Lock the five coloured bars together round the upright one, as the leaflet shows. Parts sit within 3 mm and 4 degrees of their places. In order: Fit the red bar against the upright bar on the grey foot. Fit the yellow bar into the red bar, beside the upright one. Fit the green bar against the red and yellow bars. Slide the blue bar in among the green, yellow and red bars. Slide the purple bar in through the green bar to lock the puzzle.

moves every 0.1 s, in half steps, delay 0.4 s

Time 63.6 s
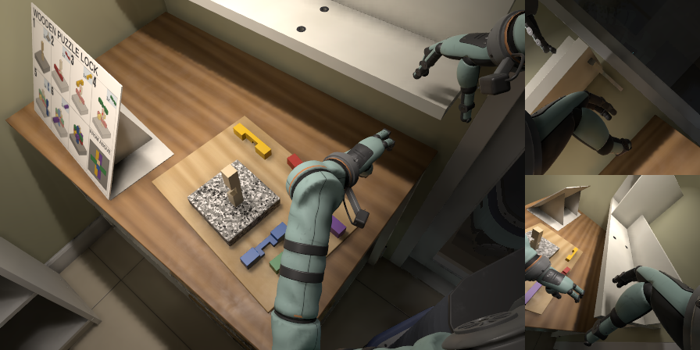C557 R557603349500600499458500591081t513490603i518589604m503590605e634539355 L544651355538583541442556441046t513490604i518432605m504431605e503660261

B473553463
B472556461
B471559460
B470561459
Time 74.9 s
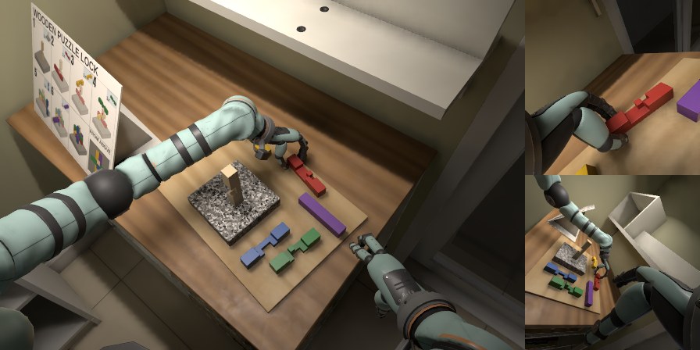C557 R530639294492596528472470591081t513490603i518589604m503590605e555633196 L505686380515597478417500444031t513482604i518439605m504437605e418645335

Li500506500m500505500
Lt500502500i500501500m500505500
L498498498m500503500
Lt500493498i500506498m500501499
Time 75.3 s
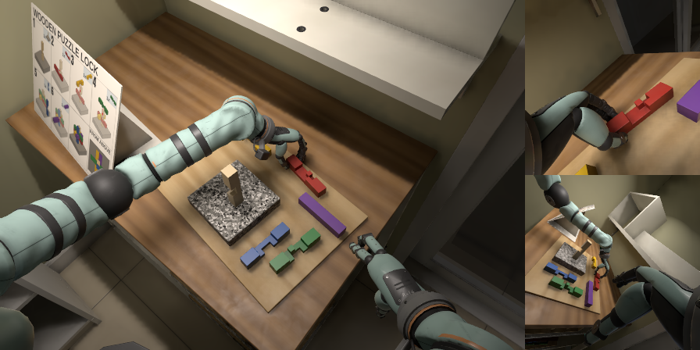C557 R530639294492596528472470591081t513490603i518589604m503590605e555633196 L505686380515597478417500444023t513479604i518443606m504442605e418644335

Lt501485496i500510497m500502498
L500494498t501480495i499512496m500503498
L500476498t501482495m500504498
L498456498i499512496
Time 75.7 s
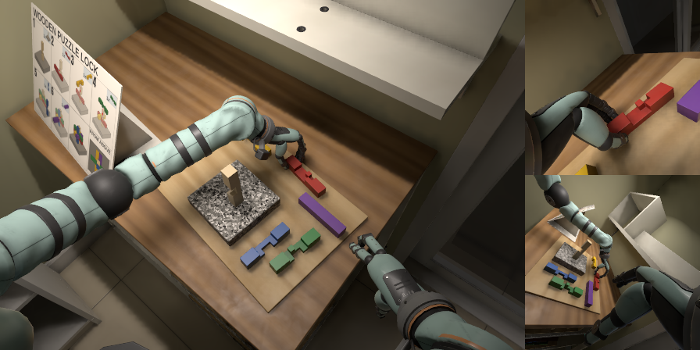C557 R530639294492596528472470591081t513490603i518589604m503590605e555633196 L505686380515597479417500444022t513480605i518445606m504446606e418644335

L498448498t502484495
L498452498
L498470498
hold
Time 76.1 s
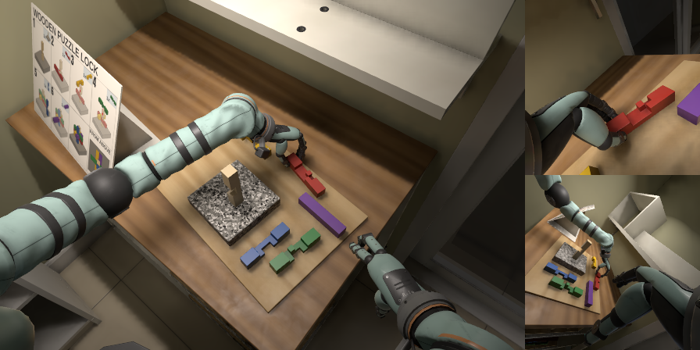C557 R530639294492596528472470591081t513490603i518589604m503590605e555633196 L505683380515597479417500444019t512477604i517446605m504446605e418644336

hold
hold
hold
L481494495500488500500
